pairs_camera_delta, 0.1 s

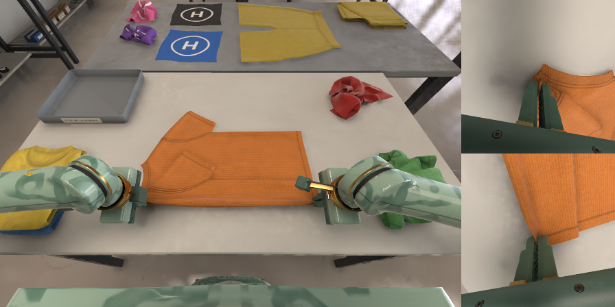R 223 122 505, 0 34 94, 0 -94 34, 3. L -226 121 506, 0 35 94, -1 -94 35, 4. Base. Head 0 56. Camera 513, 0 -56 -83

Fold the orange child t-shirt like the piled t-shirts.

R: position x=+0 y=+11 z=+2 rotation rx=-0.2 ry=+0.0 rz=+0.0 grip=-3 | L: position x=-1 y=+12 z=+0 rotation rx=+0.0 ry=+0.0 rz=+0.0 grip=+3 | base forward=+0 left=+0 turn_left=+0.0 | head pan=+0.0 tilt=+0.1
